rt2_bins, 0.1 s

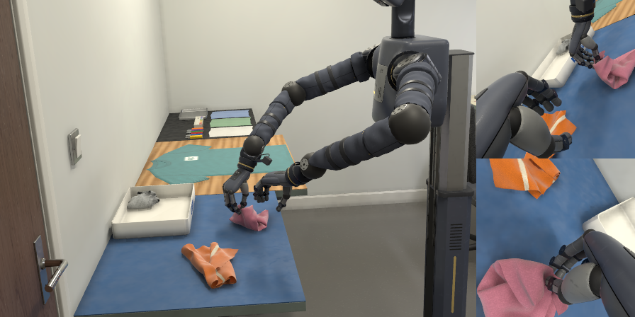R 590 -18 64, -12 -7 -99, 84 52 -13, 0, tips 15 41 123, 22 56 126, 4 55 125, -13 50 122, -28 53 109. L 489 217 167, 26 -25 -93, -67 65 -36, 40, tips 15 -19 124, 21 -74 126, 4 -74 126, -13 -75 121, -28 -77 109. Base. Camera 556 1844 748, 2 -97 -26, -100 0 -6

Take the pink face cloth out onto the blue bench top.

0 133 132 123 128 128 128 255 128 128 128 128 128 128 128 128 128 128 128 128 128 128 128 129 130 127 128 128 128 148 128 128 128 128 128 128 128 128 128 128 128 128 128 128 128 128 128 128
